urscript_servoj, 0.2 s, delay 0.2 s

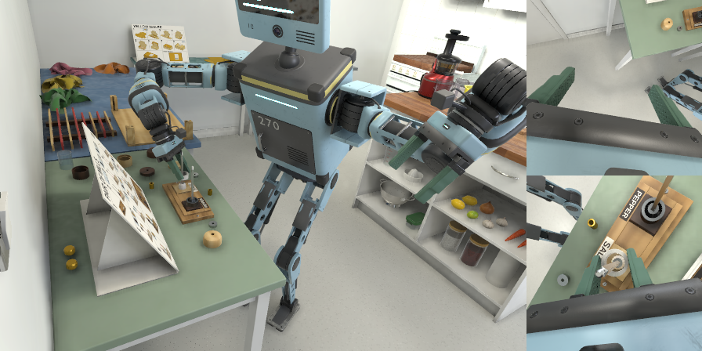R joints 114 53 -99 112 -70 64 -59, 429 -160 84, -19 46 -87, 94 35 -1, 37. L joints 117 67 -40 69 96 -115 -40, 497 527 389, 33 -39 -86, -76 -65 0, 110. Torso joints 403. Base. Camera 1127 622 678, -73 -48 -49, -60 80 11
servoj([1.9917, 0.9263, -1.7213, 1.9492, -1.2168, 1.1183, -1.0366]) # right
rq_move(169) # right
servoj([2.0407, 1.1724, -0.7014, 1.2096, 1.6677, -2.0092, -0.7041]) # left
rq_move(0) # left
set_torso([0.403])
set_base([0.000, 0.000, 0.0000])

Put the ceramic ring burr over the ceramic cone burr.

servoj([1.9588, 0.9209, -1.7363, 1.9361, -1.2457, 1.0887, -1.0523]) # right
rq_move(255) # right
set_base([0.000, 0.000, -0.0001])
